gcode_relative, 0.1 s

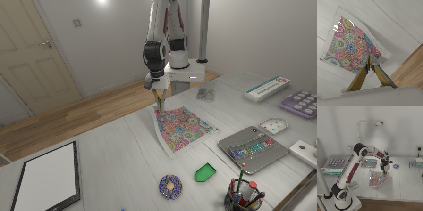R 555 0 124, 1 -1 -100, 1 -100 1, 1. Camera 1106 203 561, -75 -29 -59, -28 95 -12

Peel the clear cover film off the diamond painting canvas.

G91 G1 X0.1 Y1.0 Z1.5 A0.0 B0.0 C0.0 S2.5
